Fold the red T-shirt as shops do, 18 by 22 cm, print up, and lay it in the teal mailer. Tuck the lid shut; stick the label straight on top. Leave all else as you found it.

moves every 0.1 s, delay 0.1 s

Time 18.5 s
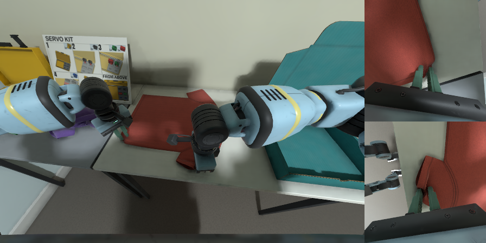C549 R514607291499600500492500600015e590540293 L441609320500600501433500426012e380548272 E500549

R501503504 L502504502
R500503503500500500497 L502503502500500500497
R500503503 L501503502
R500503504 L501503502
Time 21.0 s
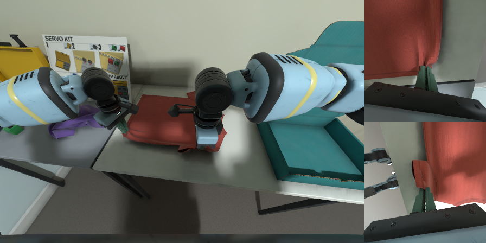C549 R515592302500600500501500600004e592533291 L442604324499600500457500410003e382547275 E500549

R501492513500503500500e497493500 L500497504500494500500
R501493513 L501497504500493500500
R502493513500502500500 L501498504500493500500
R502493514500502500500 L501498504500494500500
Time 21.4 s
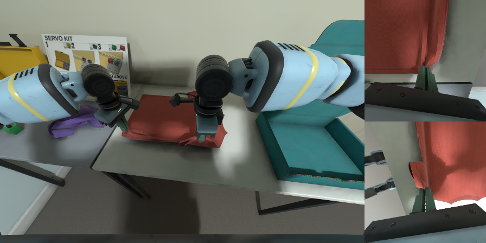C549 R516588307500600500504500600004e591531291 L443602325499600500466500406003e383546276 E500549

R502495515500502500500 L500498504500494500500e503497502
R502496515500502500500 L500498504500494500500e501495501
R502497515501502499500 L501498505500494500500
R502497515501502499500 L501499505500494500500
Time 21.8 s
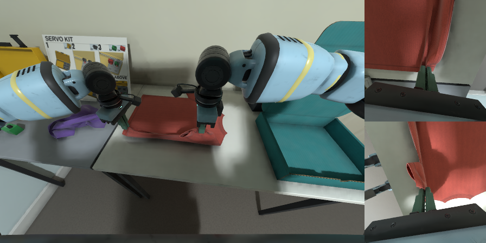C549 R516586314500600500507500600004e590530291 L443602327499600500475500403003e384545276 E500549

R502497516500503500500 L500498505501494500500
R502499514 L500500504500494500500
R501500509500501500500 L501500502500496500500
hold
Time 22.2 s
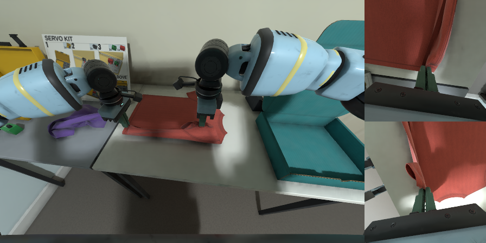C549 R517585320500600500510500599004e589530292 L443601329499600500484500401003e385545277 E500549

L500500500
hold
hold
hold
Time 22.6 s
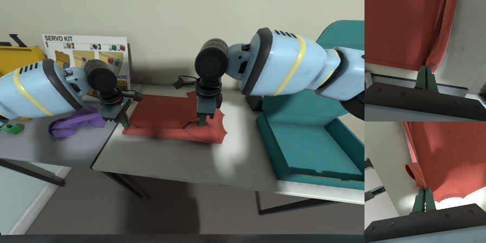C549 R517585320500600500511500599004e589530292 L443601329499600500484500401003e385545277 E500549

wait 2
R501498506500501501500 L500498502500497500500
R502497513500502501500 L500497504500494499500
R503499516500502500500 L500497505500494499500
R502502515501502500500e496498501 L500500505500494500500
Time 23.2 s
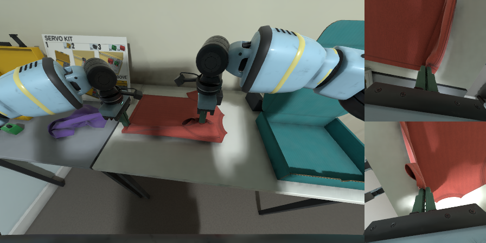C549 R518584324499600500513500599004e588530292 L443600330500600500490500401003e386545278 E500549

R502503515501502500500 L500501504500494500500
R502503515500503500500 L501501504500493500500
R502505514 L500501505500493500500
R502505514500502500500 L500501505500494500500
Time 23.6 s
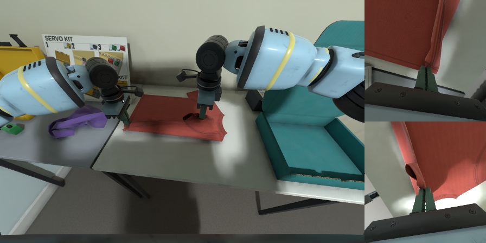C549 R519585331499600500516500599004e586531293 L443600332500600500500500400003e387545279 E500549

R502506514501502500500 L501502504500494500500
R501507513501502500500 L501502503500494500500
R501508513500502500500 L500502503500494500500
R501508512500502500500 L500502504500494500500
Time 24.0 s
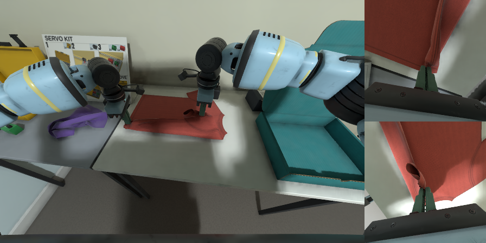C549 R519588337499600501519499598004e584533294 L443601334500600500509500400003e388545280 E500549

R502508511500502500500 L501502504500494500500
R502509510500502500500 L501502503501493500500
R501510510500503500500 L500503503501493500500
R501510509 L500503503500494500500
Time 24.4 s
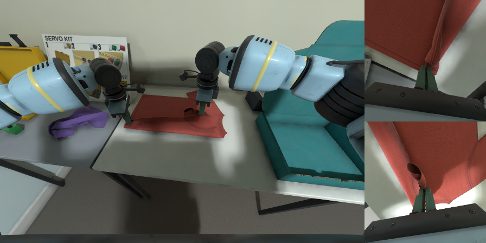C549 R520592341499600500522500598004e582535294 L444602335500600500518500402003e389546280 E500549

R501510508501502500500 L500503502500494500500
R501511507501502500500 L501503502500494500500
R501511506500502500500 L501503502500494500500
R501512506500502500500e496503501 L500504502500494500500
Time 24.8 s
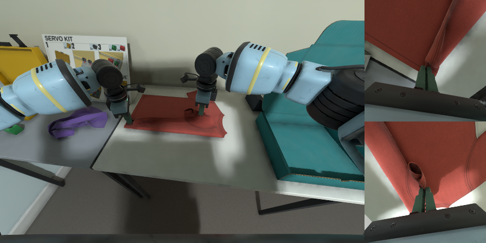C549 R520597345499600501525499597004e580538295 L444604336500600500527500404003e390547281 E500549

R501512504500502500500 L500504501500494500500
R500511503500502500500 L500504500500493500500
R500512502500503500500 L500503500500493500500
R500512501 L500503501500494500500
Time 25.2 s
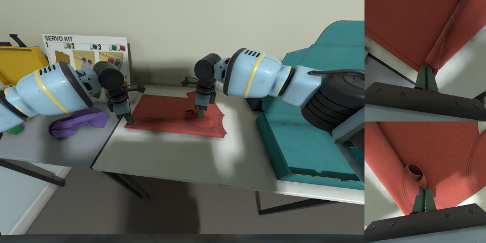C549 R520602347499600501528500596004e578540295 L444605337500600500537500407003e390548281 E500549

R500507501 L500502501
Le500497500
hold
hold
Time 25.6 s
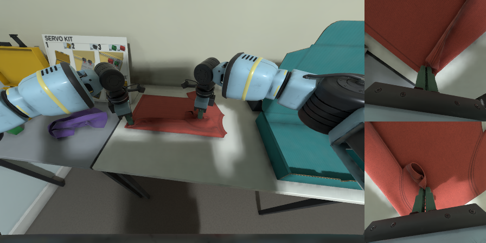C549 R520604347499600501529499596004e578542295 L444606337500600500540500409003e391548281 E500549

hold
hold
R501500501500500500503 L500500500500500500504
R501499502500500500511 L499499501500500500509
R501499503 L499499502
